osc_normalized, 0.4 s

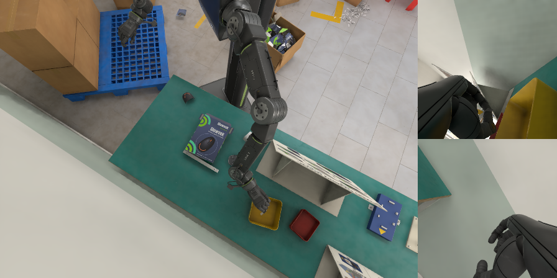R 497 -135 974, 48 5 -87, 68 61 41, 18, tips 14 18 90, 14 61 91, 5 37 62, -9 34 55, -18 33 50. L 202 820 867, -38 61 -70, -8 -77 -63, 0, tips 13 -34 90, 16 -41 91, 6 -38 52, -9 -36 47, -18 -35 43. Base. Camera 408 708 1776, -11 -28 -95, -92 39 -1

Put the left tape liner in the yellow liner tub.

[0.001, 0.002, 0.000, 0.000, 0.000, 0.000, 0.55, 0.000, 0.000, 0.000, 0.000, 0.000, 0.000, 0.000, 0.000, 0.000, 0.000, 0.000, 0.000, 0.000, 0.000, 0.000, -0.004, 0.006, -0.003, 0.000, 0.000, 0.000, 1.00, 0.000, 0.000, 0.000, 0.000, 0.000, 0.000, 0.000, 0.000, 0.000, 0.000, 0.000, 0.000, 0.000, 0.000, 0.000, 0.000, 0.000, 0.000]
